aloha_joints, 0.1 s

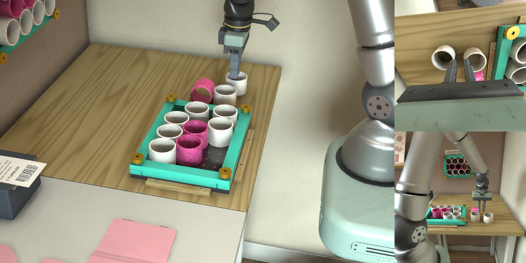R joints 28 21 -10 117 5 42 -41, 393 -262 81, -1 1 -100, 0 100 1, 16. Torso joints 477. Camera 203 1015 747, 18 -81 -55, -97 -23 3
[0.493, 0.375, -0.170, 2.042, 0.093, 0.740, -0.722, 0.14, 0.477]

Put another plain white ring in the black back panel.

[0.521, 0.412, -0.171, 2.016, 0.100, 0.727, -0.753, 0.14, 0.477]
